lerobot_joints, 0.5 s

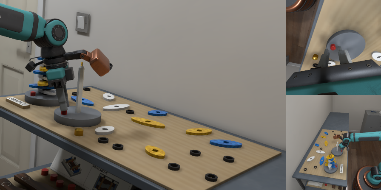R joints -12 -13 116 -11 66 47, 553 66 65, 22 -13 -97, 52 85 0, 28. Base. Camera 61 -1079 417, 55 80 -23, 84 -54 11
{"j1.pos": -12.2, "j2.pos": -13.4, "j3.pos": 116.1, "j4.pos": -11.2, "j5.pos": 66.4, "j6.pos": 47.0, "grip.pos": 26, "forward.pos": 0.0, "left.pos": 0.0, "turn_left.pos": 0.0}

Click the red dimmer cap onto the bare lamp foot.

{"j1.pos": -11.6, "j2.pos": -12.9, "j3.pos": 115.4, "j4.pos": -11.0, "j5.pos": 66.6, "j6.pos": 46.3, "grip.pos": 0, "forward.pos": 0.0, "left.pos": 0.0, "turn_left.pos": 0.0}
